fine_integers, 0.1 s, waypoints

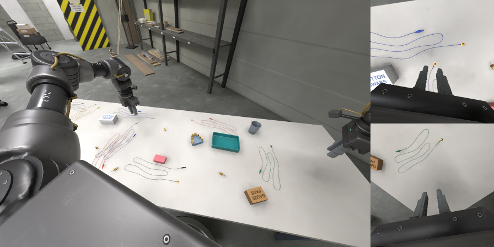R 592 -357 192, 0 0 -100, 97 -24 0, 22. L 519 598 80, 0 0 -100, -5 -100 0, 22. Base. Head 26 46. Camera 122 35 603, 62 31 -72, 44 -90 0
59156,-35737,19245,24744,19347,-20,2248,51884,59843,8043,31389,-847,16,2204,0,0,0,4551,8029

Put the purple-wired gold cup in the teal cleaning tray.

59224,-35708,19221,24714,19375,-11,2249,51253,59579,6526,31391,-842,10,2204,4,0,0,4488,8032
